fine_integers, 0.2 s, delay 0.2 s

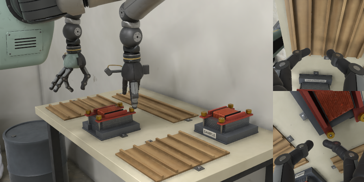R 417 -84 102, 1 1 -100, 44 90 1, 19, tips 0 -20 144, 23 102 130, 0 16 145, -23 102 129. L 353 255 100, 0 0 -100, 100 1 0, 33, tips 0 26 145, 23 -102 129, 0 -25 147, -23 -102 129. Base. Camera -221 -1081 470, 53 81 -27, 83 -55 -3
41742,-8401,10157,7120,30499,154,1865,0,-1989,14388,2303,10160,13012,0,1646,14500,-2303,10229,12932,35307,25458,10001,22104,22278,-47,3317,0,2617,14478,2303,-10230,12888,0,-2470,14661,-2303,-10248,12887,0,0,0

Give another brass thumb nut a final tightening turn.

39583,-16287,10255,-5149,30910,56,5876,0,-4096,14457,2303,10359,12903,0,3806,14593,-2303,10278,12875,35314,25333,10043,22105,22283,-30,3357,0,2612,14500,2303,-10219,12894,0,-2450,14687,-2303,-10227,12837,25,-23,-2
